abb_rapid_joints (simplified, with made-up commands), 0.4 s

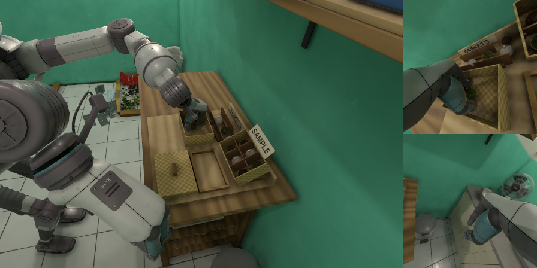R joints 143 70 -78 96 -111 95 -129, 756 -525 274, 0 0 -100, 86 -50 0, 4, tips 21 40 153, 24 76 154, 9 54 93. L joints 139 17 -104 82 70 -102 103, 863 47 43, -12 13 -98, -71 -71 0, 24, tips 21 -27 153, 22 -89 155, 9 -54 91. Torso joints 280. Base. Camera 826 -681 649, 7 74 -67, 100 -5 6
T_ROB_R: MoveAbsJ [143.3,69.7,-78.3,96.2,-111.4,95.1,-129.3], v10, fine, tool0;
T_ROB_R: g_MoveTo 4.4;
T_ROB_R: Set_thumb [21.4,40.0,152.7];
T_ROB_R: Set_index [24.0,75.6,154.5];
T_ROB_R: Set_middle [8.8,54.1,92.5];
T_ROB_L: MoveAbsJ [138.7,17.5,-104.0,81.9,70.2,-101.5,102.6], v10, fine, tool0;
T_ROB_L: g_MoveTo 24.3;
T_ROB_L: Set_thumb [21.0,-27.0,153.1];
T_ROB_L: Set_index [21.9,-89.3,155.3];
T_ROB_L: Set_middle [8.8,-54.3,90.8];
Set_torso [279.6];
Set_base [0.0,0.0,0.0];

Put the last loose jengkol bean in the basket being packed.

T_ROB_R: Set_thumb [21.6,40.0,152.7];
T_ROB_R: Set_index [24.0,75.7,154.5];
T_ROB_R: Set_middle [8.8,54.1,92.6];
T_ROB_L: MoveAbsJ [139.0,16.7,-104.7,82.9,67.4,-99.7,100.5], v40, fine, tool0;
T_ROB_L: g_MoveTo 24.6;
T_ROB_L: Set_thumb [21.0,-26.9,152.9];
T_ROB_L: Set_index [21.7,-89.5,155.2];
T_ROB_L: Set_middle [8.8,-54.3,92.6];
